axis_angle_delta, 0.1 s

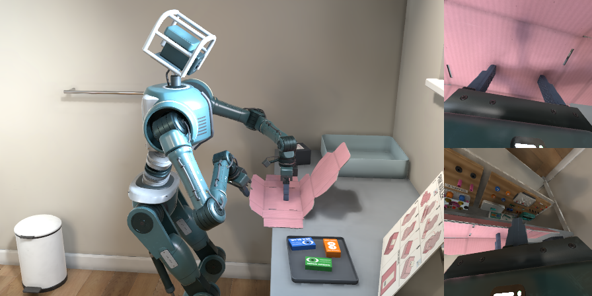R 290 21 839, 40 44 -80, -73 69 2, 0. L 447 97 815, 2 0 -100, 1 100 0, 89. Base. Camera 389 -1756 1599, -10 95 -31, 99 11 0

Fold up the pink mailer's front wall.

right position: 3.3 0.0 1.9; rotation: 0.30 -0.36 -0.88 9.6
left position: -0.3 0.3 -1.6; rotation: 0.54 0.82 -0.20 0.7; gripper: 8.9
base: 0.0 0.0 0.0
